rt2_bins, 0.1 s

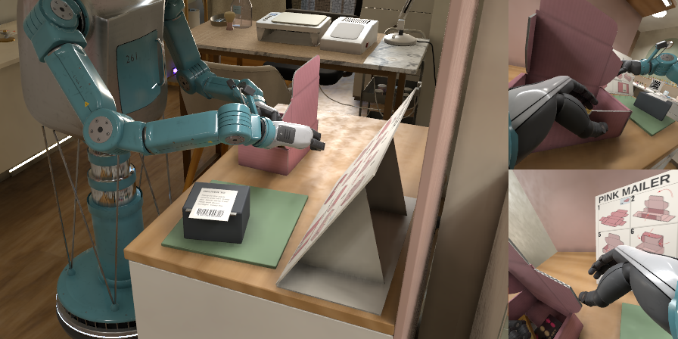R 644 -125 942, -7 83 -56, 100 8 0, 40, tips 15 19 124, 21 74 126, 4 74 125. L 489 -7 871, 5 -91 -41, -97 5 -23, 41, tips 15 -19 124, 21 -75 126, 5 -74 125. Base. Camera 980 -1252 1486, -33 82 -47, 93 38 1

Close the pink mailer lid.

0 128 128 128 128 128 128 148 128 128 128 128 128 128 128 128 128 128 128 128 128 128 128 154 128 128 128 128 128 128 128 128 128 128 128 128
